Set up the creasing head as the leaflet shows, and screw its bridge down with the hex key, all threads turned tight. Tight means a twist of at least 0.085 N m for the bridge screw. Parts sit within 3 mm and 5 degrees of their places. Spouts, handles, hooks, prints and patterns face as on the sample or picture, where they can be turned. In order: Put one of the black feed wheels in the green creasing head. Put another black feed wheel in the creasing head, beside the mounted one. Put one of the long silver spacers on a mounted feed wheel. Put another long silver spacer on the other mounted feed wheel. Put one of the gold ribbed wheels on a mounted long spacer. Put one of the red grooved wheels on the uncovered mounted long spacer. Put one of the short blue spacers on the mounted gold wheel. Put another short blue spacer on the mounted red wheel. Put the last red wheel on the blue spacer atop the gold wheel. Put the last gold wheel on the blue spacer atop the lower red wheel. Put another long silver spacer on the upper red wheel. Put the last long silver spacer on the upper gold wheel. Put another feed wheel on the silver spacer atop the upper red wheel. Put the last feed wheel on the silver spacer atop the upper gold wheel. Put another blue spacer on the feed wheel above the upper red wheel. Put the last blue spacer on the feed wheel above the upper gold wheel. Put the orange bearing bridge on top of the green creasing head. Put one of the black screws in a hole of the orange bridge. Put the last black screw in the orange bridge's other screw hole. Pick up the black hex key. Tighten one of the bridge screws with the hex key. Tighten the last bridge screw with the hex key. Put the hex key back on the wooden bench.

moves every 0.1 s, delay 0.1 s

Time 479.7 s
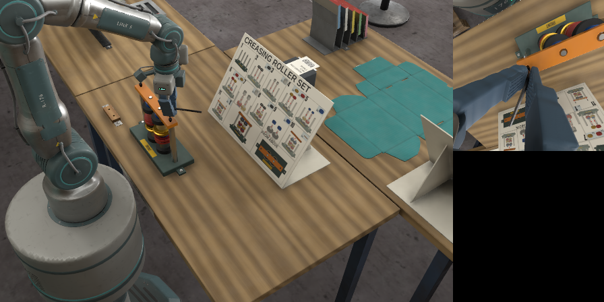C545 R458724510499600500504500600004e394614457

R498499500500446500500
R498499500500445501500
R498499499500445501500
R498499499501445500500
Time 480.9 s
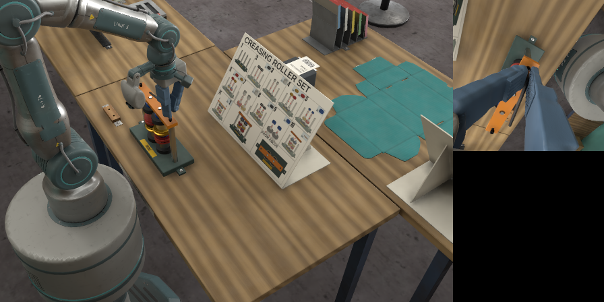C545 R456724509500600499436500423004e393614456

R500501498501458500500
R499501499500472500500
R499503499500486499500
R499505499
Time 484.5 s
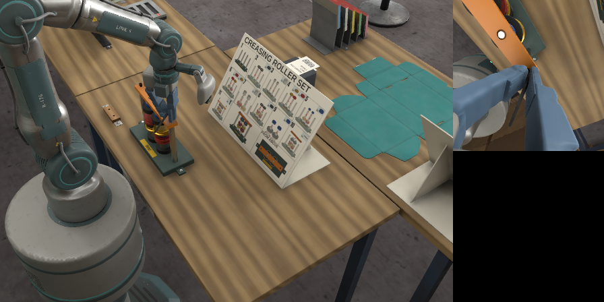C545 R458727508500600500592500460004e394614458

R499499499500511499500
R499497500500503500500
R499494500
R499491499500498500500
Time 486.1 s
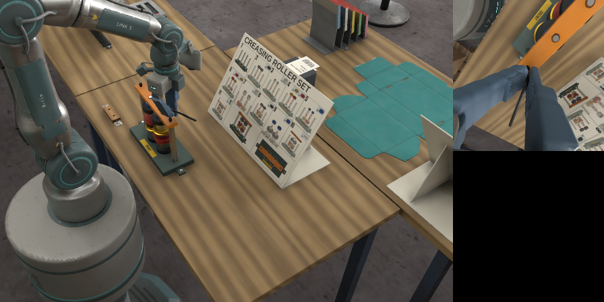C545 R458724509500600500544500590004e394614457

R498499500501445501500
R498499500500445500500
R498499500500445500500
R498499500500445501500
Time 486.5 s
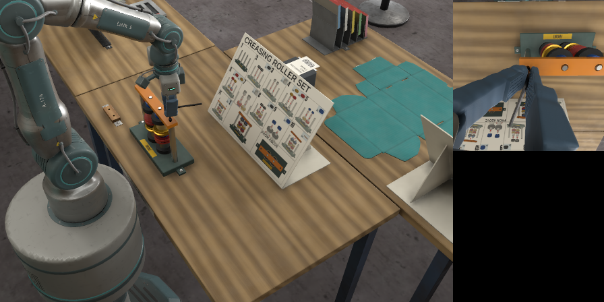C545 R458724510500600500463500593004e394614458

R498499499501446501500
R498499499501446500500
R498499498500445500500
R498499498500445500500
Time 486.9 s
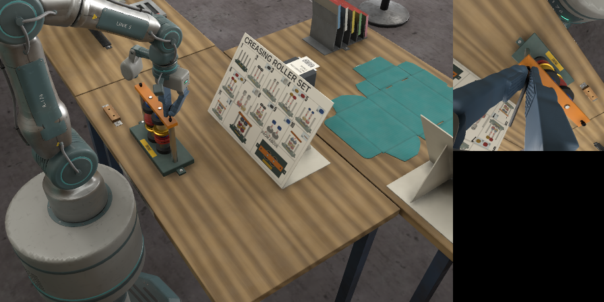C545 R457724510500600500407500537004e394614457

R498499498500445500500
R498499498500445500500
R498499498500445500500
R499499498500445501500
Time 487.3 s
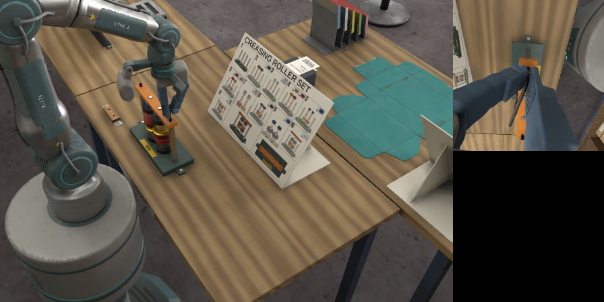C545 R457724509500600499410500456004e393614457

R500500498500445501500
R500501498501447500500
R499501498501458500500
R499501498500472500500
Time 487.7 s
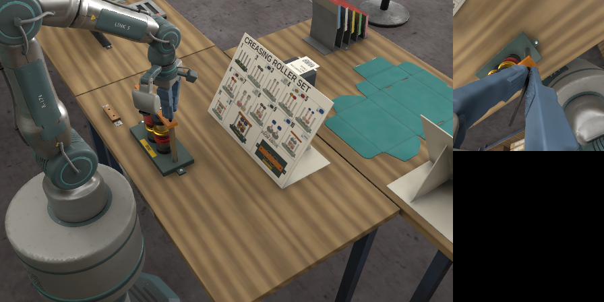C545 R457725509500600500471500404004e393614457

R500503499500486500500
R500505499
R499503499500499499500
hold
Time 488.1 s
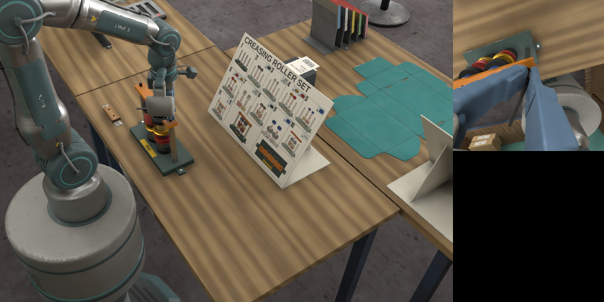C545 R457726509500600500497500400004e394614457

hold
hold
R499499500500508500500
R499500500500518500500
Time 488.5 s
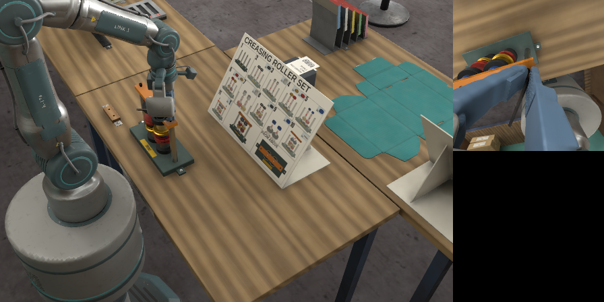C545 R457727509501600500498500400004e394614457

R499500500500534500500
R499500501500548500500
R499500501500555500500
R500500501500556499500
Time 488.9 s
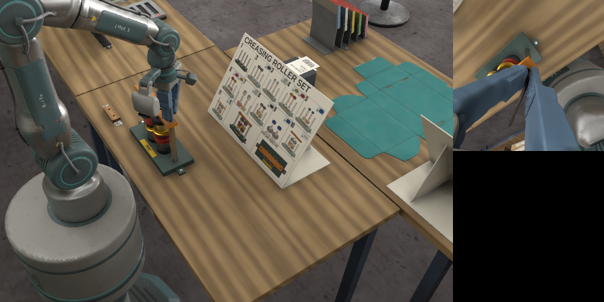C545 R456727509500600499452499412004e394614457

R500500501500556499500
R500500501500556499500
R501500501500557500500
R501500500500557500500
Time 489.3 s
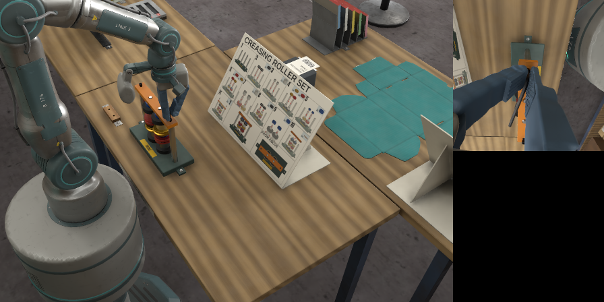C545 R457727510500600499403500477004e395614458

R501500500500556499500
R501500500500556499500
R501500499500556499500
R501500499500556499500
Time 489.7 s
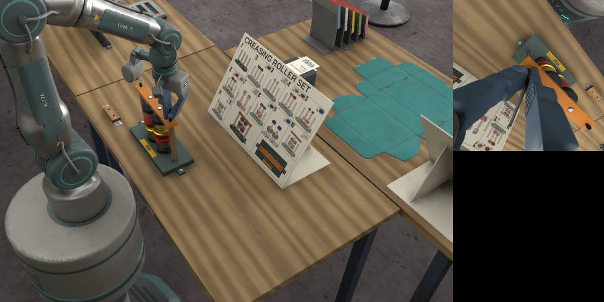C545 R457727510500600499419500558004e396614459

R501500499500556499500
R501500498500556499500
R501500498500556499500
R500500498500556499500
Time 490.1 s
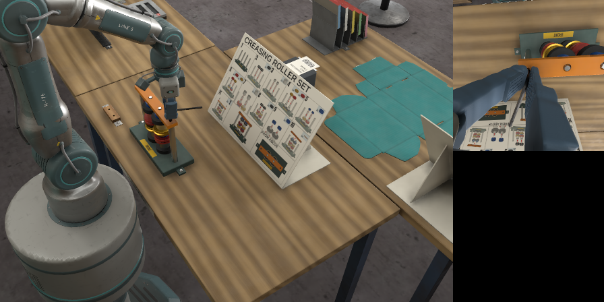C545 R458727510499600500489500599004e396614459

R500500498500556499500
R500500498500556499500
R499500498500556500500
R499500498500556500500
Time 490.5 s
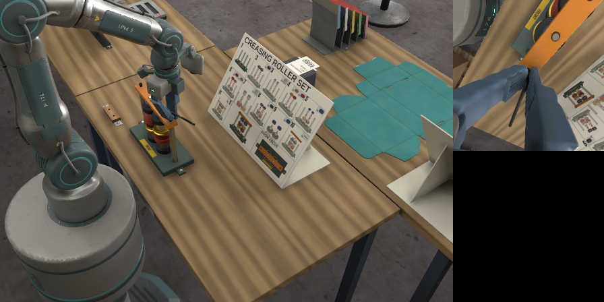C545 R458727509500600500567500574004e396614458

R499500498499556499500
R498500498499556499500
R498500498500555499500
R498500498500553500500
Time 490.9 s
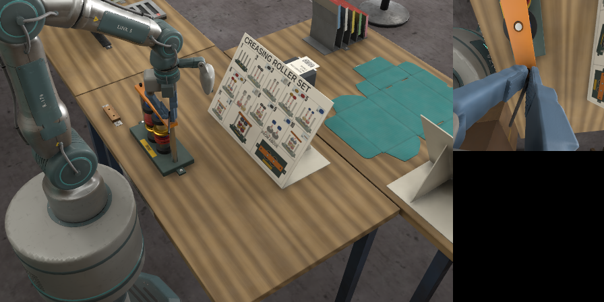C545 R458727509500600500600500499004e395614458

R498500499499539500500
R499500499499523500500
R499499499500511500500
R499498499
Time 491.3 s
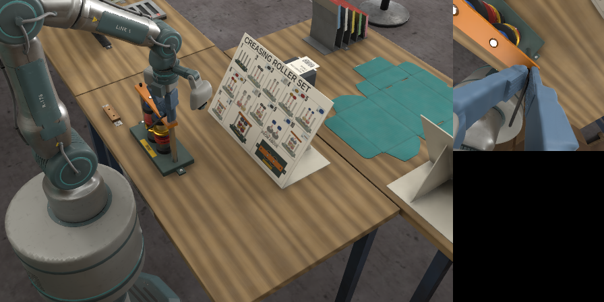C545 R457727508500600500583500444004e394614458

R499494499
R499491499500498500500
R500493499500490500500
R500497500500479500500
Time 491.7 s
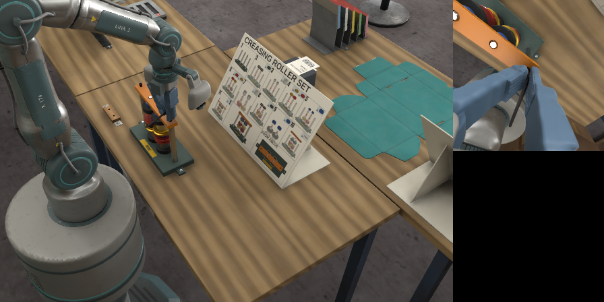C545 R457725508500600500581500442004e393614457

R500499500500464500500
R500500500501451500500
R500499501501446500500
R501499501501446500500
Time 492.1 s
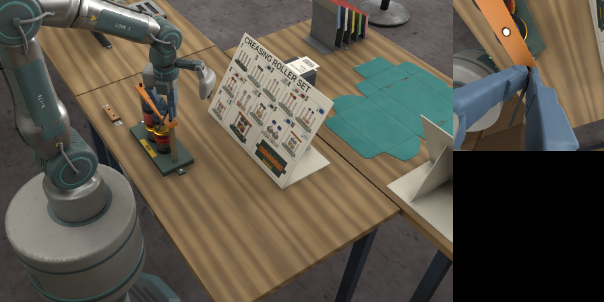C545 R458725508500600500599500489004e394614457

R500499501500446500500
R500499501500445500500
R499499501501445501500
R499499501501445501500
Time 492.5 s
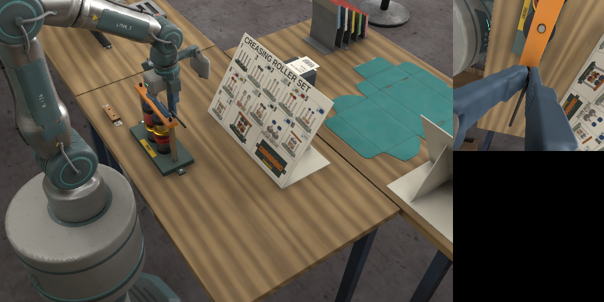C545 R458725509500600500576500565004e394614458

R499499501501445500500
R499499500501445500500
R498499500500445500500
R498499500500445500500
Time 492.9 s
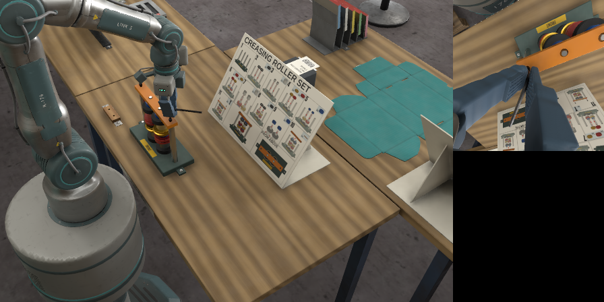C545 R458725510500600500503500600004e395614458

R498499500500445501500
R498498500500445501500
R498499500500445500500
R497499499501445500500
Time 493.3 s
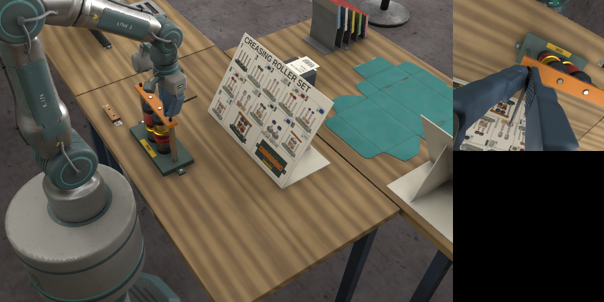C545 R457725510499600499428500570004e395614458

R497499498501446501500
R498499498500446501500
R499499498500445500500
R499499498500445500500
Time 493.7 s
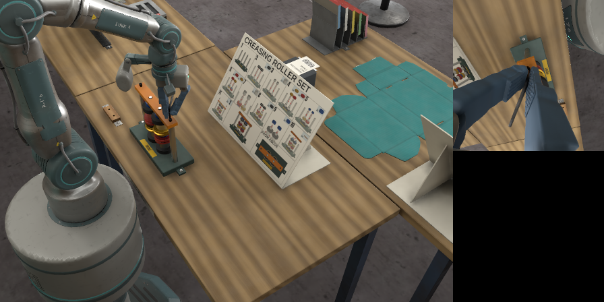C545 R457725510500600500400500495004e394614457

R498499498500445500500
R498499498500445500500
R499500497501445500500
R500501497501447500500
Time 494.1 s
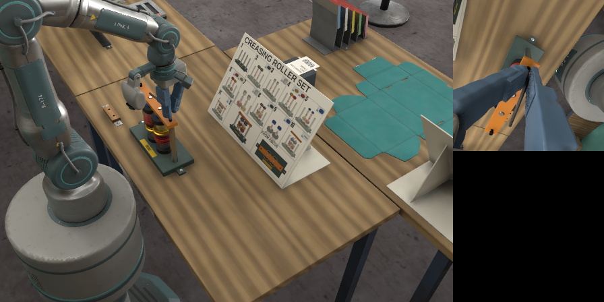C545 R456725509500600499436500423004e394614457

R500501498500458500500
R500501499500472500500
R500503499500486500500
R499504499500495500500
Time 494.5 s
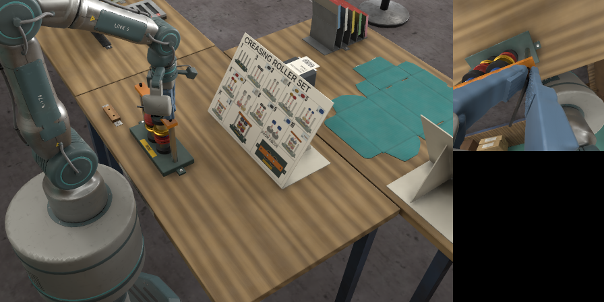C545 R457726509500600500494500400004e394614457

R499503500
hold
hold
R499500500500508500500
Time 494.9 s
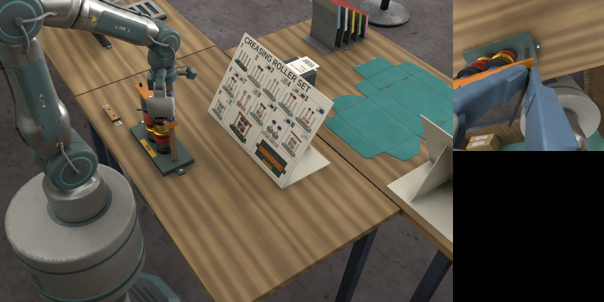C545 R457727509500600500499500400004e394614457

R499500500500518500500
R499500500500535499500
R499500501500549499500
R499500501500555500500
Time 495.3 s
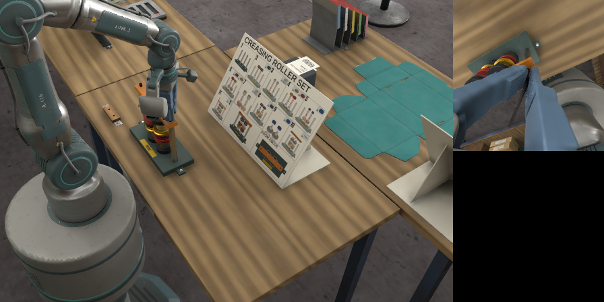C545 R457727509501600499471500404004e394614457

R499500501500557500500
R500500501500557500500
R500500501500557500500
R501500501500557499500
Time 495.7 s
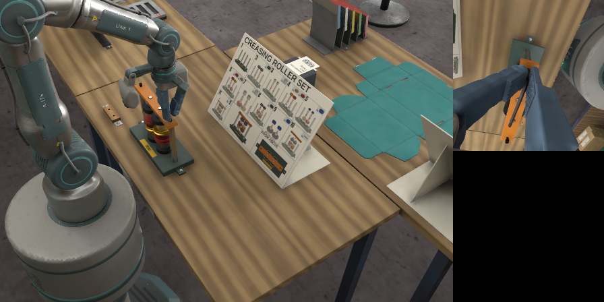C545 R456727509500600499410500457004e395614458

R501500501500557499500
R501500500500556499500
R501500500500556499500
R501500500500557499500
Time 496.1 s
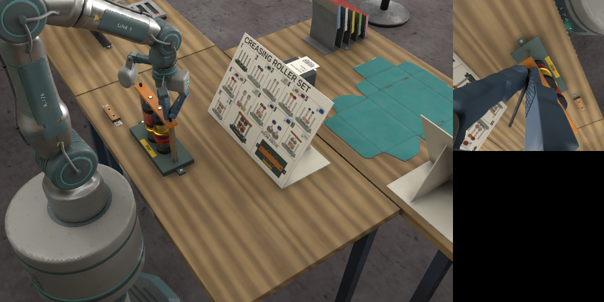C545 R457727510500600499408500539004e396614459

R501500499501557499500
R501500499501557499500
R501500499500557499500
R501500498500557500500
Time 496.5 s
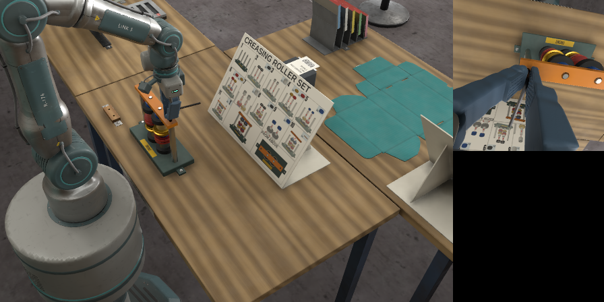C545 R458727510500600500468500595004e396614459

R501500498500557500500
R500500498499557499500
R500500498499556499500
R499500498500556499500
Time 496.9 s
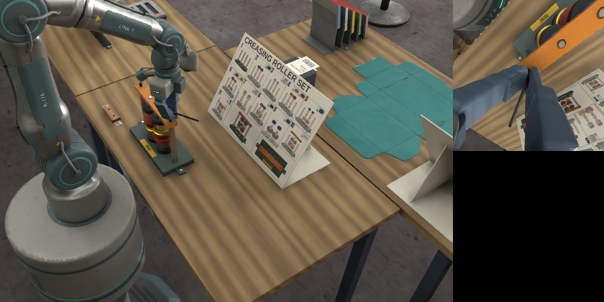C545 R458727509499600500550500587004e396614459

R499500498500557499500
R499500498499557499500
R498500498499557500500
R498500498500557500500
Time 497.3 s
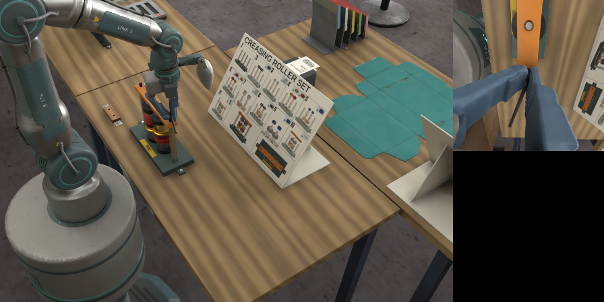C545 R458727509500600500598500521004e395614458

R498500498500554499500
R498500499499540499500
R499500499499524500500
R499499499500511500500
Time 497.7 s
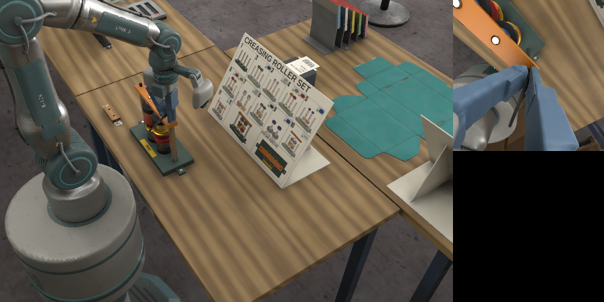C545 R457727508501600500586500449004e394614458

R499498499
R499495499
R499492499500499500500
R500493499500490500500
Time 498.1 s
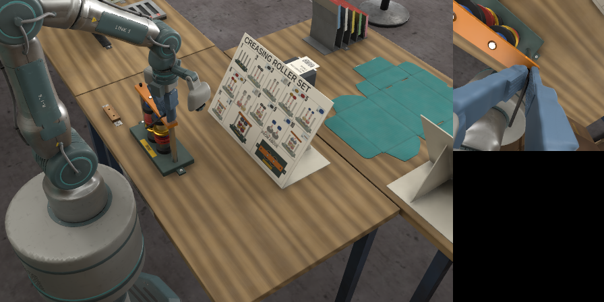C545 R457727508501600500581500441004e394614457

R500497500500479501500
R500499500500464501500
R501499500500452500500
R500499500501447500500
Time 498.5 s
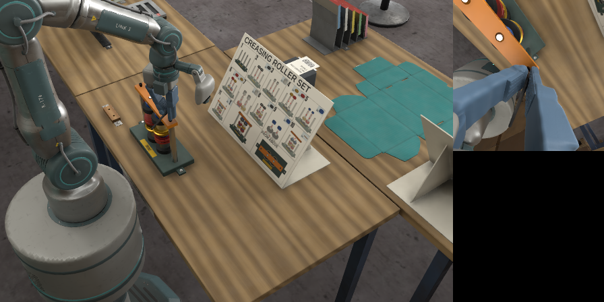C545 R458725508500600500595500469004e394614457

R500499501501445500500
R500499501501445500500
R500499501501445500500
R500499501501445501500
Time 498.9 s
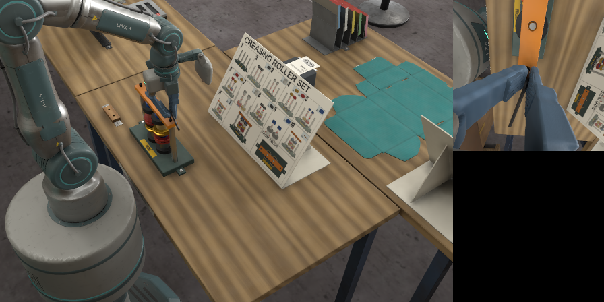C545 R458725509500600500588500548004e394614457

R499499501500445501500
R499499501500446500500
R498498501501445500500
R498498500501445501500
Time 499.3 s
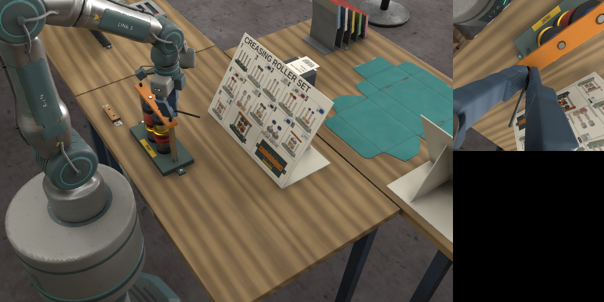C545 R458725510500600500524500597004e395614458

R498499500500445501500
R498500500500445500500
R498499500501445500500
R497499499501445500500
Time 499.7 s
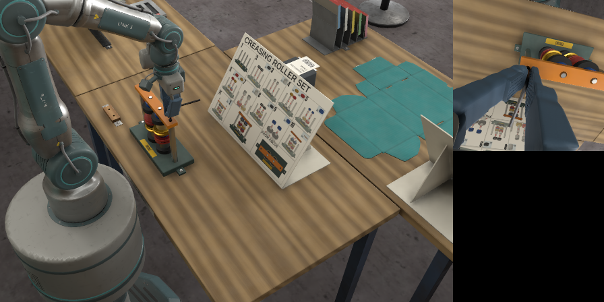C545 R458725510500600499445500583004e395614458

R498499498500445500500
R498499498500445500500
R498499499500445501500
R498499498500446501500
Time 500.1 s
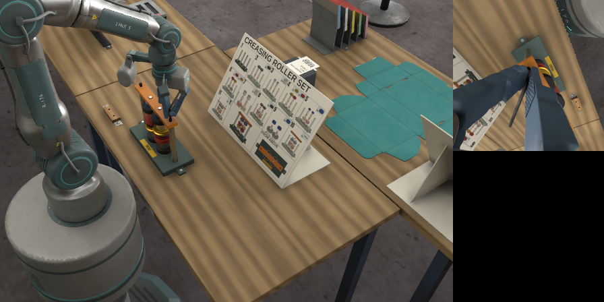C545 R457725510500600500401500515004e394614457

R498499498500446500500
R499499498501445500500
R499499498500445500500
R499500498500445500500
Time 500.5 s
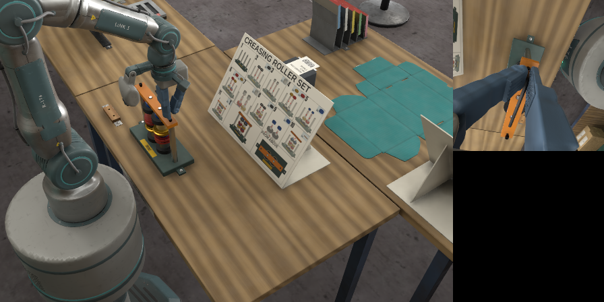C545 R457725509500600500422500438004e394614457

R499501498500447500500
R500501498501458500500
R500501498500472500500
R500503498500486500500
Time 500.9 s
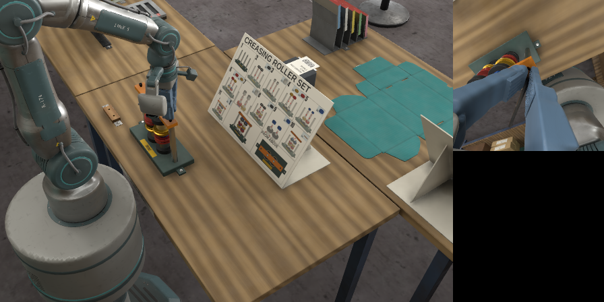C545 R457726509500600500485500401004e394614457

R499504499500495500500
R499503500
hold
hold
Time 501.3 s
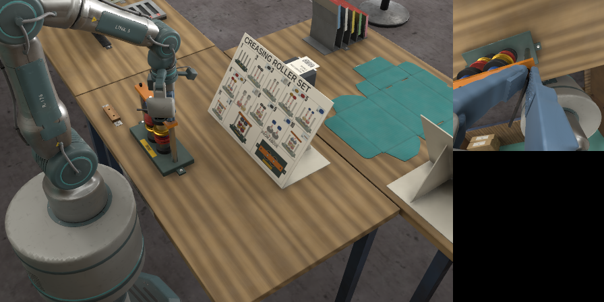C545 R457727509500600500498500400004e394614457

R499500500500508500500
R499500500500518500500
R499500500500534500500
R499500501500549499500
